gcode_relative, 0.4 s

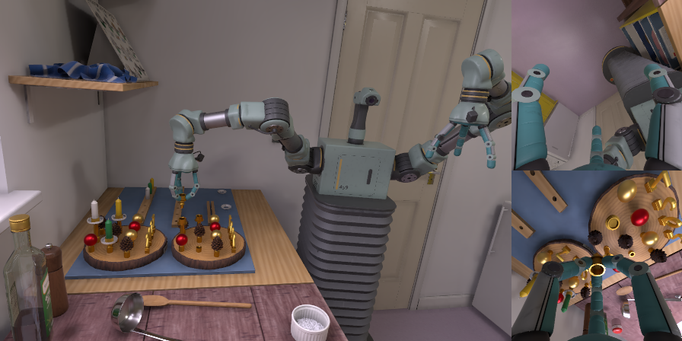R 306 -637 190, 0 -2 -100, 84 55 -1, 18, tips 0 -16 145, 15 9 146, -15 9 147. L 421 165 417, 0 0 -100, 0 -100 0, 142, tips 0 82 147, 71 -41 147, -71 -41 147. Base. Camera 1285 -412 568, -96 1 -27, -1 100 8

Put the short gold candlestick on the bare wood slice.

T1 G91 G1 X61.8 Y51.3 Z-21.4 A0.4 B-0.1 C0.0 S3.1
T2 G91 G1 X0.1 Y0.4 Z0.0
